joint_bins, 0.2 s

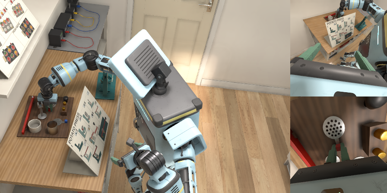R joints 89 59 -94 72 -92 74 126, 506 -481 27, 0 0 -100, -92 38 0, 14. L joints 74 67 -11 121 -51 91 -9, 308 254 444, 16 -76 -63, -97 -25 5, 110. Torso joints 503. Base. Camera 650 956 1533, -35 -62 -70, -91 40 10

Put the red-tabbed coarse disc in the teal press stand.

131 130 129 131 128 132 129 0 128 128 128 128 128 128 128 255 128 128 128 128
